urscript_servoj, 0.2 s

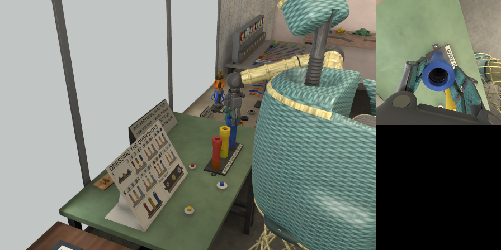R joints 113 81 51 116 -95 -74 154, 579 -499 175, 0 -1 -100, -87 49 0, 61. Torso joints 827. Base. Camera -237 1031 1064, 52 -71 -47, -81 -59 0
servoj([1.9639, 1.4096, 0.8918, 2.0296, -1.6506, -1.2877, 2.6903])
rq_move(116)
set_torso([0.827])
set_base([0.000, 0.000, 0.0000])

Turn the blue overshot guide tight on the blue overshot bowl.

servoj([1.9639, 1.4080, 0.8923, 2.0286, -1.6487, -1.2875, 2.6904])
rq_move(82)
set_base([0.000, 0.000, 0.0001])
